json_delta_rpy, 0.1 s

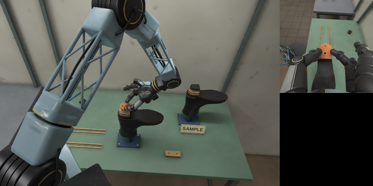R 353 -489 342, 44 55 -71, 78 -63 0, 25, tips 0 -26 176, 30 94 177, 0 22 179, -30 95 176. Base. Camera -291 -71 1151, 58 -44 -69, -58 -82 4

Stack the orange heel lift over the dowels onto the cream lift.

{"arm": {"position": {"x": 0.4, "y": 0.5, "z": -4.0}, "grip": 0.06}}
